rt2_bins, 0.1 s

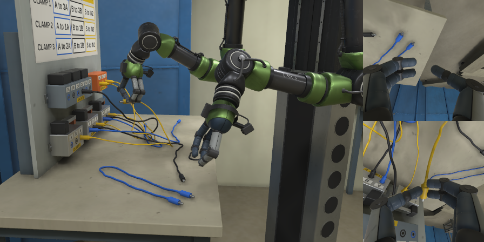R 465 -265 190, 18 12 -98, -33 94 5, 6, tips 0 -10 127, 12 13 130, -12 12 130. L 430 189 132, 37 -13 -92, 34 94 0, 26, tips 0 22 129, 12 -21 131, -12 -21 130. Base. Camera 764 797 405, -41 -88 -25, -91 43 1

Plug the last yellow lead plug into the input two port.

0 124 107 132 128 128 115 255 128 128 128 128 128 128 128 128 128 128 128 128 128 128 128 202 128 128 128 128 128 128 128 128 128 128 128 128
